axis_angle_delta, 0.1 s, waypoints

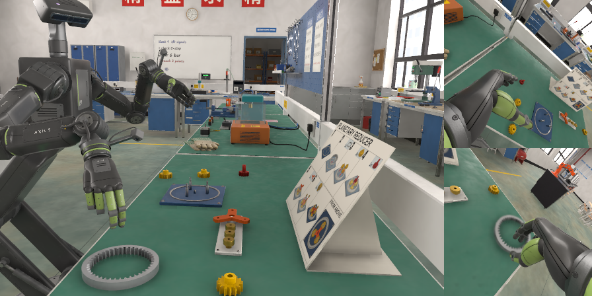R 325 -654 78, 9 -4 -100, 33 -94 6, 29, tips 15 25 124, 24 69 126, 6 69 125, -10 40 66, -22 40 59. L 463 97 302, 25 -86 -44, -85 -41 33, 96, tips 15 12 123, 21 -106 124, 4 -106 125, -13 -107 122, -28 -104 102. Base. Camera 479 -1445 399, 10 98 -20, 100 -10 2

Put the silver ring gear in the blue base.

right position: -0.3 -1.2 -1.4; rotation: -0.27 0.90 0.34 3.6; gripper: 2.9; thumb: 0.0 0.0 0.0; index: 0.0 0.0 0.0; middle: 0.0 0.0 0.0; ring: 0.0 0.0 0.0; little: 0.1 0.0 -0.1
left position: 0.0 0.0 0.0; rotation: -0.64 -0.74 -0.21 0.1
